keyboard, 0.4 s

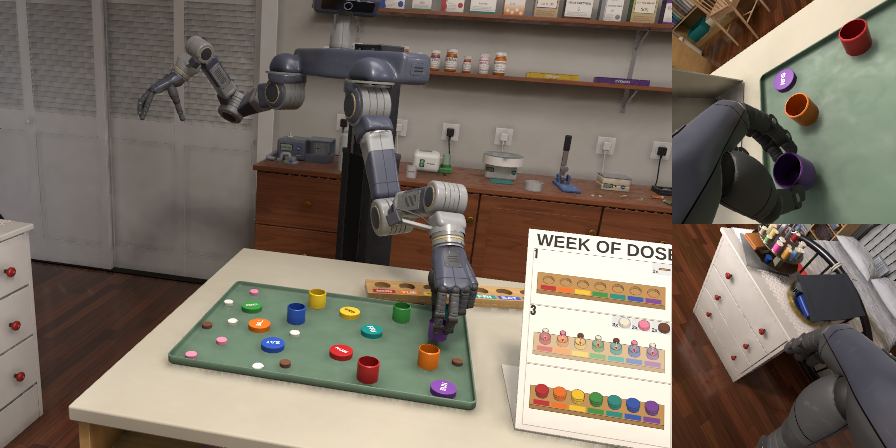R -523 189 1759, 0 100 0, -94 0 -35, 96, tips 15 -12 123, 21 106 124, 4 106 125, -13 107 122, -28 104 102. L 222 440 946, 0 100 0, -7 0 100, 29, tips 15 -23 124, 25 -67 125, 7 -68 125, -10 -40 62, -21 -40 56. Base. Camera 1290, 2 27 96, 100 -7 0

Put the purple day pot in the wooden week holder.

L> d48 r32 w47 x15 thumb 1 -2 -1 index -1 2 -1 ring 0 -1 -3 little -1 0 -2
